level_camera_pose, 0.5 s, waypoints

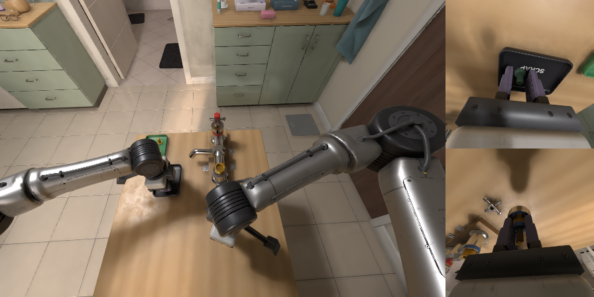R 13 489 83, 0 100 0, -35 0 -94, 21. L -197 562 232, 0 100 0, -7 1 100, 26. Base. Camera 591, 0 83 56, 100 0 0
R503622271500600500465500406021 L451640308500600500493501600026 B500500500

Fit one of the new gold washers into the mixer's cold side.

R503622271500600500465500406001 L450634310500600500493500600026
